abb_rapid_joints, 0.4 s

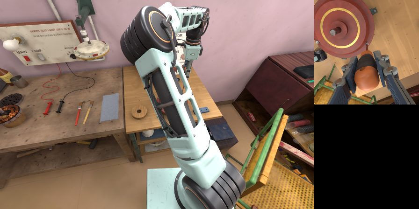R joints -37 48 -71 86 45 79 57, 559 -48 219, -1 0 -100, 100 -6 -1, 31. Torso joints 419. Base. Camera -4 132 670, 62 -2 -78, -4 -100 0
MoveAbsJ [-37.2,48.3,-70.8,86.1,45.4,78.9,57.0], vmax, fine, tool0;
g_MoveTo 31.1;
Set_torso [419.4];
Set_base [0.0,0.0,0.0];

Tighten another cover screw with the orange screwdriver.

MoveAbsJ [-36.8,44.0,-68.4,85.2,40.6,79.2,43.2], vmax, fine, tool0;
g_MoveTo 1.2;
Set_base [-0.1,0.0,0.0];
